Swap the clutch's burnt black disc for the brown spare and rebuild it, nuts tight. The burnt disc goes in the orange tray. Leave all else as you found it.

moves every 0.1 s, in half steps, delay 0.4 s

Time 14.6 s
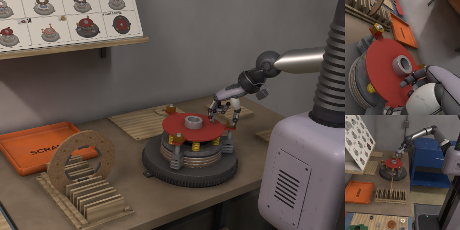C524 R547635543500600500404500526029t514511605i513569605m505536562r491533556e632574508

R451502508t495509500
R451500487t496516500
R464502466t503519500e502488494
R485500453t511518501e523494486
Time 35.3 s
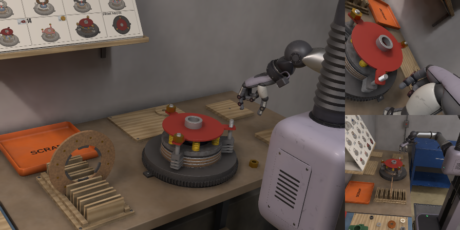C524 R559625548501600500419501559025t513513604i512565605m505536562r491534555e643584502

R375508541501558503500
R375508541502558501500
R377508540502558501500
R390506537502552501500
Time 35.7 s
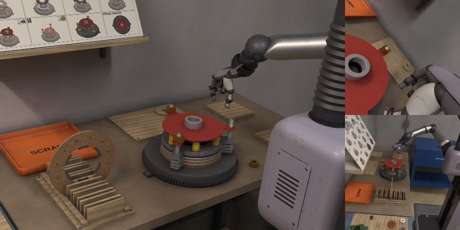C524 R535625556501600499448501586026t513513604i512565605m505536562r491534555e619566511

R408506529502544501500
R437506522502530501500e423514492
R465506512
hold
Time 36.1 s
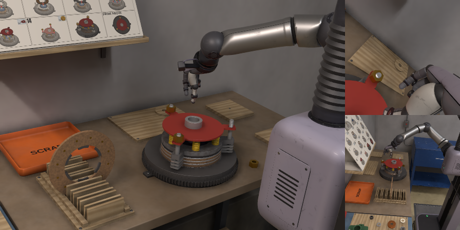C524 R518626561501600499476501597026t513513604i512565605m505536562r491534555e590562513

R497502503500502500500
hold
hold
R497504503
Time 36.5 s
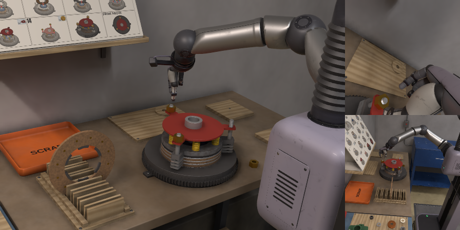C524 R510626564500600500489500599026t513513604i512565605m505536562r491534555e579565512

R497516501t500504500i501497500
R497536501t500513498i501488498m500500499r500500499
R497550501500502500500t500506500i500495500m499500500r501500500
R497556501t500498500i500503500m500500501
R499546502t500494501m500500501r500500501
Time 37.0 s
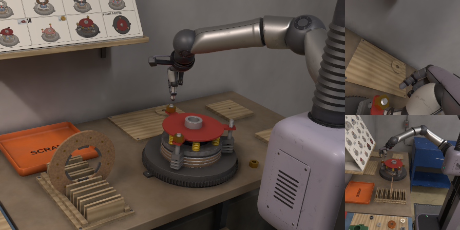C524 R510627564500600500489500599025t513514604i513565605m505536562r491534555e579565512

R499528502
hold
hold
Rt500506500i500496501
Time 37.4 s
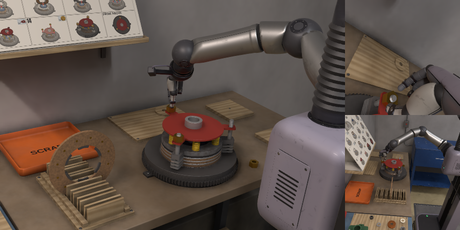C524 R510635564500600500490500600020t513517604i513562605m505536562r492534555e578568513

hold
Rt500506500i500496500
Rt500505500i500494500
Rt500505500i500494500
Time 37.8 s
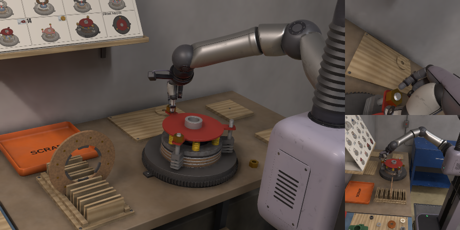C524 R510636564500600500490500600021t513517605i513563605m505536562r492534556e578568513

Rt500502500i500495500
R497504503t500507498i500492498
Rt502523491i503476491m500500498r500500498
Rt505537481i507464480m500500497
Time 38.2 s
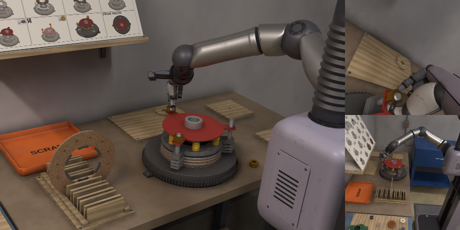C524 R510636564500600500490500600011t513523605i513557606m505536562r492534556e578568513

Rt506540477i509462476r500500497
Rt506541476i509461475m500500497
Rr500500498
Rm500500497r500500498
Rr500500498
hold
Rm500500497r500500498
R497502503500476500500
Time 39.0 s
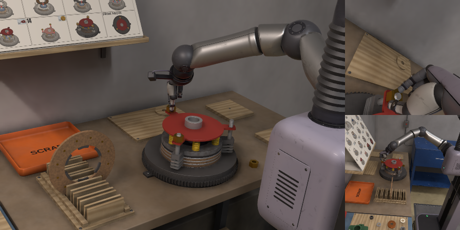C524 R510636564500600500490500600008t513525604i513555605m505537557r492534551e578568513

R497502503500434500500e562502517
R497502503500400500500m500501498r500501498
R497502503500388500500
R493502501502388501500t499539476
R489502500502392501500t495538477r500501499e556558521
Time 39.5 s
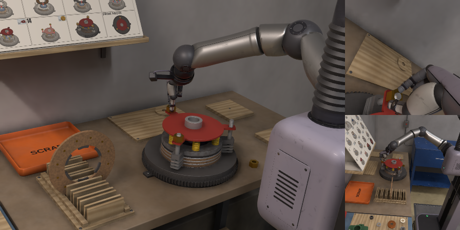C524 R510636564501600500476500597008t515525604i513555605m505537554r492534549e581568514

R490502498501394503500t492537478e539572520
R491502496499410502500t496522491i505475490e520566515
R493502497499442502500t501503499i500497499r500499500
R494504498499472502500t504500499i500501500
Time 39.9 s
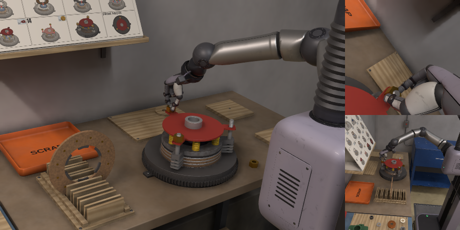C524 R511636564501600500422501563006t524528603i512555605m505538552r492535547e592575518

R494504498t503499499i500502500
Rt502498500i500503500
Rt498492500i500506500m500499502r500500502
Rt494486501i500513500m500500505r500499505
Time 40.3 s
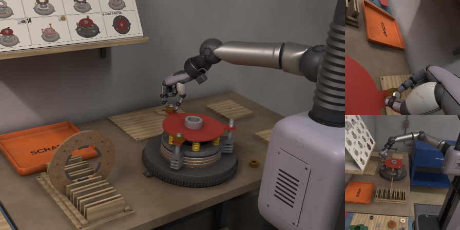C524 R510636564500600501404500528010t522525604i512557605m505538552r492535547e594584520

Rt492488501i500509500m500500506
Rt493493501i501504500m500500505r500499505
Rt495497500m500500505r500500504
Rt497499500
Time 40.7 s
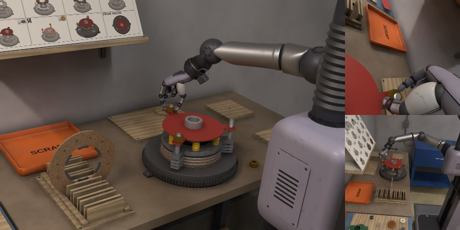C524 R510636564499600500404499526020t521518604i512564606m505537555r492534549e594585520

Rt498500500m500500502
hold
hold
Rm500500501
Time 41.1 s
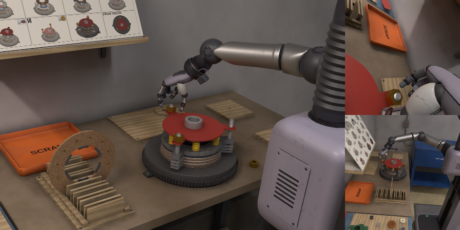C524 R510636564500600500404499526030t514510605i513568606m505537562r492534555e594585520

hold
R499502502
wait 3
R482502523
R466502540
R454504539
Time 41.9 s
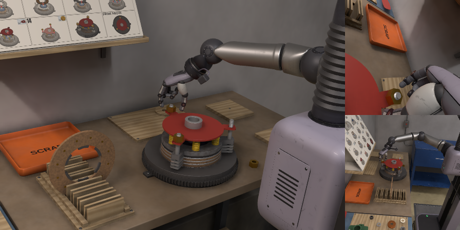C524 R510636564500600500404499526030t513511605i513568606m505537563r492534555e594585520

R448504526
R452502502
R456500482
R471502466t503505500
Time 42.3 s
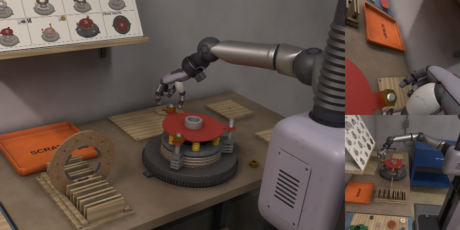C524 R506636568500600500404500526030t513510605i513568606m505537563r492534555e586587520

R490502457t506505500
R512502460t511502501
R533502472t511495501
R544504499t507492501
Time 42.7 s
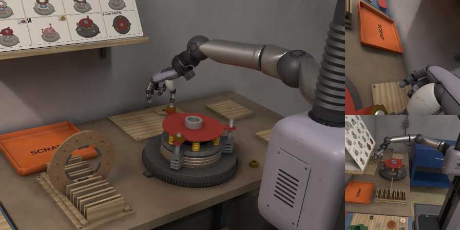C524 R500636567500600501403499526026t504514604i513568606m505537563r492534555e580587519

R540504523t503491500
R519504538t500493500
R499504545t497496500
R477504536t496499500
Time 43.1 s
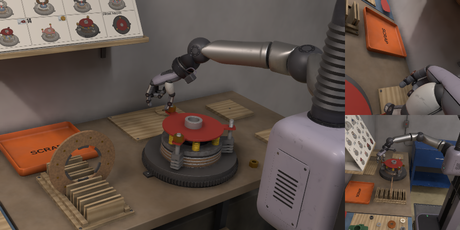C524 R505636562500600500404499526027t518513605i513568606m505537563r492534555e588584520

R462502523t495502500
R455502503t495505500
R455502484t497508500e484496496
R469502466t501509500e512488503
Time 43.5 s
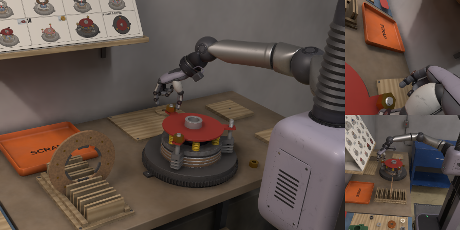C524 R506636568500600500404500526036t517504604i513568606m505537563r492534555e586586520

R488502456t505509500
R510502459t511506501
R530502469t515500502
R541502495t512492502
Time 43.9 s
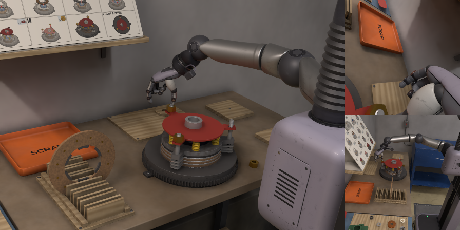C524 R500636568500600500403500526032t503508603i513568606m505537563r492534555e581587519

R541506521t506489502
R523506540t501489501
R501504546t498493500
R476504538t495496500
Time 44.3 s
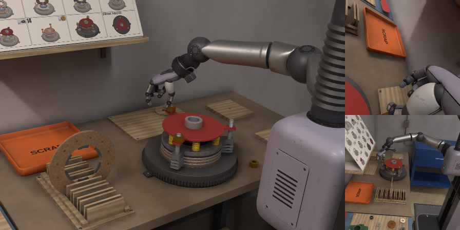C524 R503635562499600501403499526020t518520604i513568606m505537563r492534555e588584520

R461504525t493500500
R454504502t493504500
R455502484t495508500
R468502467t499511500
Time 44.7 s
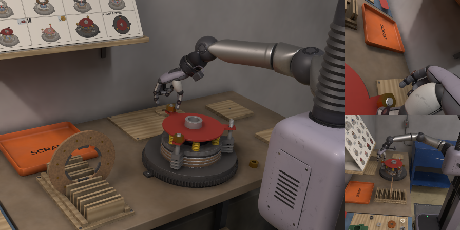C524 R506635568500600500404500527036t520504604i513568606m505537563r492534555e586586520

R486500455t505512501
R509502458t511510501
R527502466t516505502
R536502487t520497502e556490506
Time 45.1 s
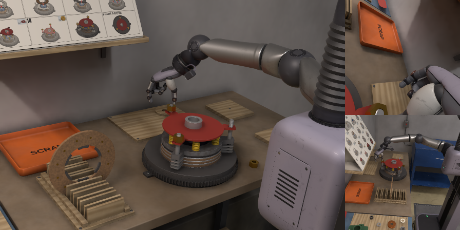C524 R501635568500600500403500526035t502505603i513568606m505537563r492534555e580586519

R538502512t517487503e539500505
R526510537t510483502
R506512548t502482502
R482512543t496485501
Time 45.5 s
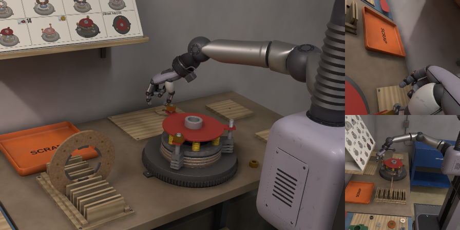C524 R503634562499600501403499525014t512526602i513568606m505537563r492534555e588583520

R466512529t492489501
R458514508t488496501
R459514490t489501501
R472512473t488508501
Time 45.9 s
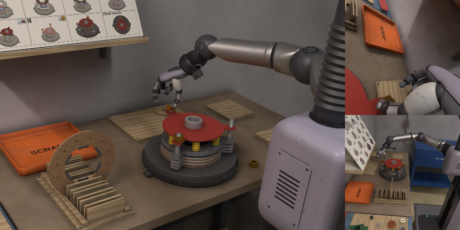C524 R506634567499600500404499526033t528507604i513568606m505537563r492534555e586586520

R488512467t490514501
R507512468t492519500
R524512478t496521500
R533512498t500521500
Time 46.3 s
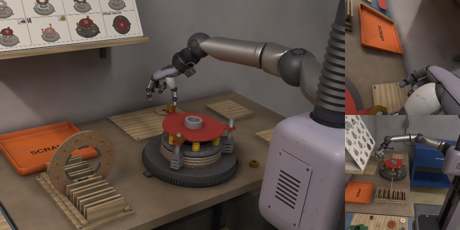C524 R501634566500600500404500527046t515494604i513568606m505537563r492534555e580586518

R531510519t504517499
R518512535t504512499
R501512546t502508499
R477512540t501505500
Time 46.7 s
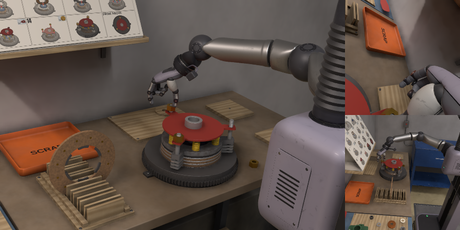C524 R504634562500600501404500527031t507509604i513568606m505537563r492534555e588583520

R461514527t499504500
R453514504t500503501
R455510484t502501501
R474500468t501497501e516486502
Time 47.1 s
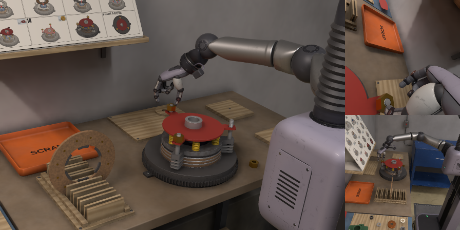C524 R506633569500600500404500527025t512515603i513568606m505537563r492534555e585585519

R496500462t501495501
R517502468t500494500
R532504481t500492500
R540504502t500489500
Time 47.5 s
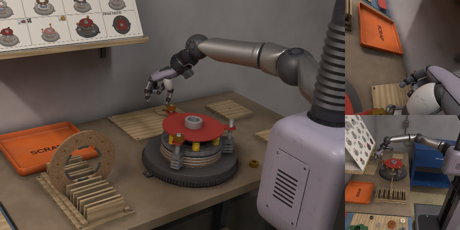C524 R500635566500600500404500526023t512517604i513568606m505537563r492534555e580586518

R540504523t498487501
R524504540t496489500
R502504548t495492500
R478504538t496498500
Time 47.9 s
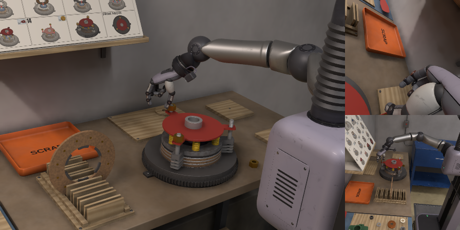C524 R503634562499600500404499526024t516516604i513568606m505537563r492534555e588583520

R462504523t499503500
R456502501t501505500
R459502483t502505500
R472502467t504506500
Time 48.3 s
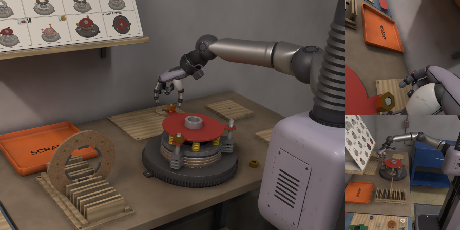C524 R505634569500600500404500526035t511505605i513568606m505537563r492534555e586585520

R489502459t507506501
R510502459t512504501e555478508
R528502468t517499502
R542502493t514491501
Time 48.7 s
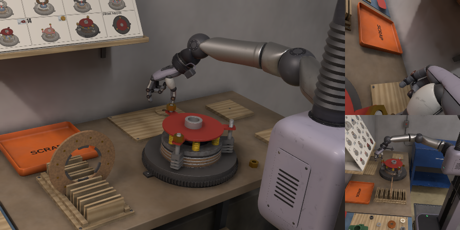C524 R501634568500600501403499526031t503509603i513568606m505537563r492534555e581585519

R544504518t507489501
R535504519t498494500
R528504510t494497500
R518502499t494499500
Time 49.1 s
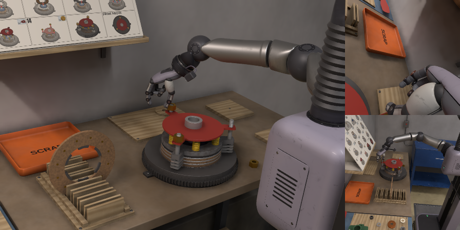C524 R504634562500600501403499526024t517516604i513568606m505537563r492534555e588583520

Rt496500500
hold
R497504503
hold
